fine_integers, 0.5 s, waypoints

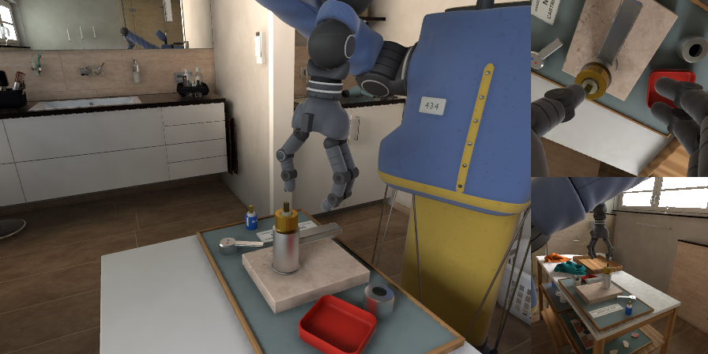R 588 -106 974, 6 -7 -100, -5 100 -7, 75, tips 0 -49 177, 15 48 178, -15 48 178. Camera 1077 259 1231, -66 -66 -35, -70 71 -1
58784,-10631,97390,-808,30785,-1073,7471,0,-4931,17685,1517,4798,17827,-1517,4783,17820

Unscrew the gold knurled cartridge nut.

60266,-15463,96547,5144,31033,-102,7497,0,-4966,17654,1517,4828,17832,-1517,4819,17823
